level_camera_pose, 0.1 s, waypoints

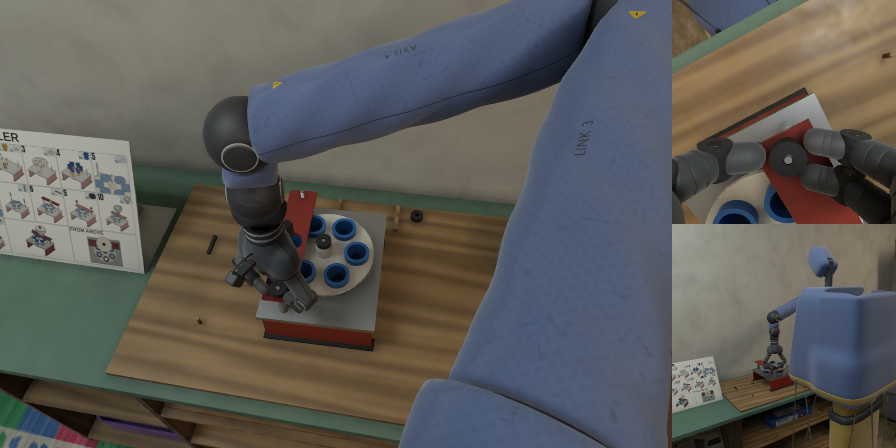R -129 737 419, -1 100 -1, -77 0 64, 28, tips 0 -26 158, 15 24 160, -15 24 159. Camera 907, -3 79 61, 100 4 0
R468684355499600499423500564028t500500500i500500500m500500500

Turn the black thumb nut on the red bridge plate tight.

R468684355500600498404500527028t500501500i500499500m500501501
